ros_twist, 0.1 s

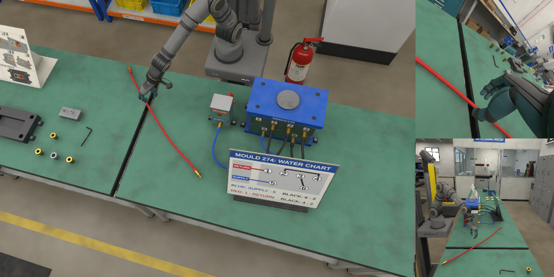R 435 -276 90, -6 1 -100, 64 -76 -5, 30, tips 13 18 104, 17 61 105, 4 61 105. Base. Camera 1055 246 1268, -38 -17 -91, -26 96 -7

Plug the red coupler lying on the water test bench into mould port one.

twist: {linear: {x: 0.154, y: 0.165, z: -0.013}, angular: {x: 0.05, y: -0.16, z: 0.12}}
gripper: {position: 0.030}
thumb: {thumb_x: 0.000, thumb_y: 0.000, thumb_z: 0.000}
index: {index_x: 0.000, index_y: 0.000, index_z: 0.000}
middle: {middle_x: 0.000, middle_y: 0.000, middle_z: 0.000}
cmd_vel: {linear: {x: 0.000, y: 0.000}, angular: {z: 0.00}}
